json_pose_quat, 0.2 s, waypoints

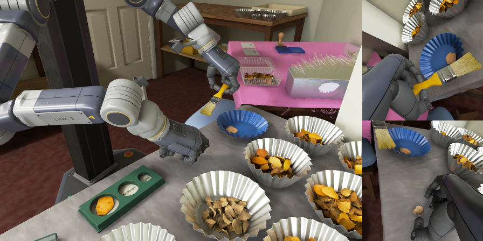R 504 -139 9, -19 25 -95, 78 63 1, 26, tips 16 19 107, 17 76 107, 7 44 73, -10 40 63, -21 39 57. L 492 102 82, 1 17 -99, -100 3 0, 4, tips 18 -33 107, 18 -58 108, 6 -45 62, -10 -43 56, -22 -42 51. Base. Camera 787 -550 405, -49 71 -51, 83 56 -2
{"right": {"position": [0.504, -0.139, 0.009], "rotation": [0.141, -0.424, -0.892, -0.071], "gripper": 0.026, "thumb": [0.016, 0.019, 0.107], "index": [0.017, 0.076, 0.107], "middle": [0.007, 0.044, 0.073], "ring": [-0.010, 0.040, 0.063], "little": [-0.021, 0.039, 0.057]}, "left": {"position": [0.492, 0.102, 0.082], "rotation": [0.062, -0.696, 0.713, 0.060], "gripper": 0.004, "thumb": [0.018, -0.033, 0.107], "index": [0.018, -0.058, 0.108], "middle": [0.006, -0.045, 0.062], "ring": [-0.010, -0.043, 0.056], "little": [-0.022, -0.042, 0.051]}, "base": [0.000, 0.000, 0.000]}

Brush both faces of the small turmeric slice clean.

{"right": {"position": [0.504, -0.137, 0.009], "rotation": [0.205, -0.426, -0.875, -0.101], "thumb": [0.016, 0.018, 0.107], "middle": [0.007, 0.044, 0.075], "ring": [-0.010, 0.040, 0.065], "little": [-0.020, 0.038, 0.058]}, "left": {"position": [0.504, 0.054, 0.069], "rotation": [0.070, -0.676, 0.731, 0.064], "gripper": 0.000, "thumb": [0.019, -0.043, 0.102], "index": [0.020, -0.048, 0.102], "middle": [0.006, -0.045, 0.063], "little": [-0.021, -0.041, 0.051]}}
